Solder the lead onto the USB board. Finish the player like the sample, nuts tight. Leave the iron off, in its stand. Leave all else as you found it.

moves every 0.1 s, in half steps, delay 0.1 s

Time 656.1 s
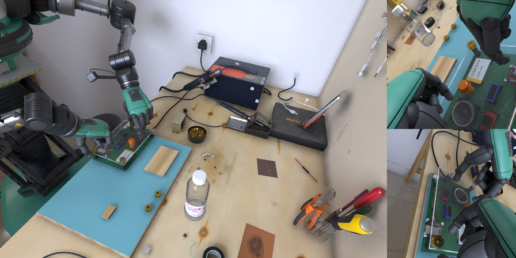C540 R439626365500600500561500579021t515522624i515572625m506544574r490540566l479539560e348596326 L461627390500600500446500584032t515486624i515420625m506457574r490460566l478461560e434566494

R501502502500464500500 Li500502500
R500500500500466500500
R500500500500466500500
R502500499500466500500
R502502499501464502500
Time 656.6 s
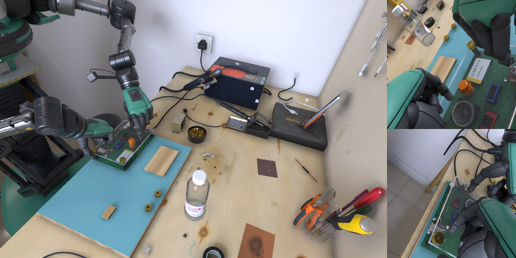C540 R439627366501600500534500594021t515522624i515572625m506544574r490540566l479539560e354594328 L461628390500600500446500584032t515486624i515420625m506457574r490460566l478461560e434566494

R502500499501464502500
R500500500500466500500
R500500500500466500500
R500500500500468500500 Lt500497501
R502500499500478500500
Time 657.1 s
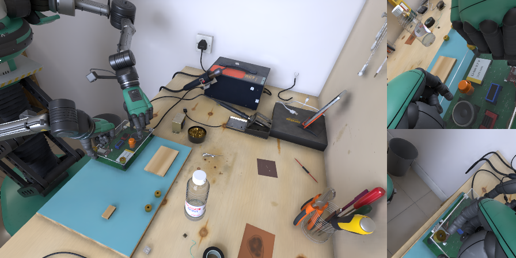C540 R439627366500600501504499600021t515522624i515572625m506544574r490540566l479539560e361590330 L461627390500600500446500584032t515486624i515420625m506457574r490460566l478461560e434566494

hold
Lt500498500
Li500499500
Rt500502500i500498500
Rt500505500i500496500
hold
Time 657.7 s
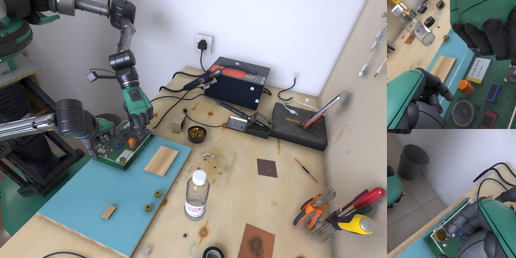C540 R439627366501600501497499600018t515524624i515570625m506544574r490540566l479539560e362590331 L461627390499600500446499584031t515485625i515422625m506457574r490460566l478461560e434566494

Rt500504500i500496500
Rt500504500i500496500 Li500498500
Ri500496500 Lt500499499
Rt500504500i500496500
Rt500503500i500496500 Li500499501
